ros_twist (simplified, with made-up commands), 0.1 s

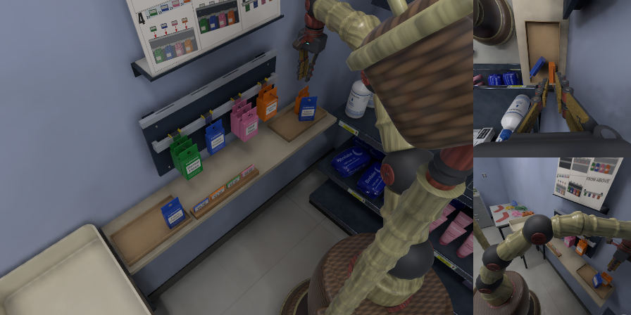R 751 -57 196, 4 1 -100, 89 46 4, 15. Base. Camera -162 466 935, 62 -16 -77, -29 -96 -3

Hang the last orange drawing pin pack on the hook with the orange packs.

twist: {linear: {x: 0.030, y: -0.031, z: -0.106}, angular: {x: -0.05, y: 0.07, z: 0.02}}
gripper: {position: 0.015}
cmd_vel: {linear: {x: 0.000, y: 0.000}, angular: {z: 0.00}}
